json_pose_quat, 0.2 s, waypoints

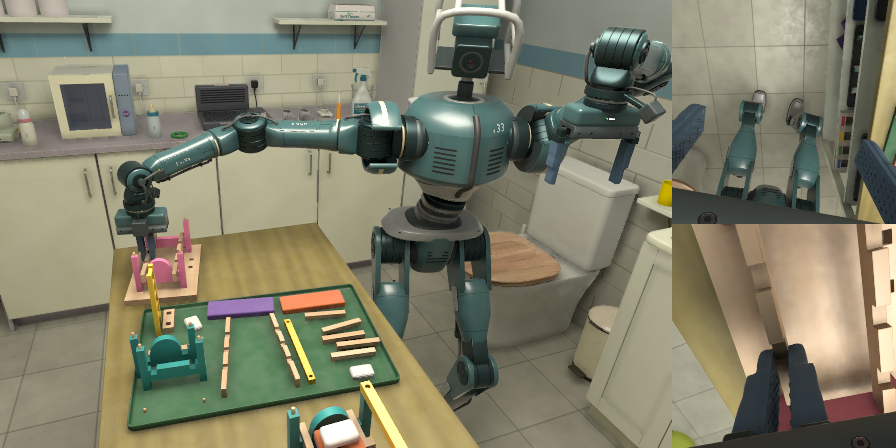R 144 -787 73, -2 0 -100, -8 100 0, 9. L 477 64 405, 0 0 -100, 0 -100 0, 110. Base. Camera 1202 -459 691, -88 11 -45, 11 99 4
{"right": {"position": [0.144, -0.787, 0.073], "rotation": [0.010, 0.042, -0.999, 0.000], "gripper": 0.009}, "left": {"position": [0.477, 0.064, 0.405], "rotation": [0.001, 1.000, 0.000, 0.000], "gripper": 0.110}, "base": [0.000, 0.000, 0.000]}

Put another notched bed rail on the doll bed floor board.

{"right": {"position": [0.141, -0.787, 0.068], "rotation": [0.006, 0.041, -0.999, -0.003], "gripper": 0.000}, "left": {"position": [0.477, 0.062, 0.406], "rotation": [0.000, 1.000, 0.000, 0.000]}}
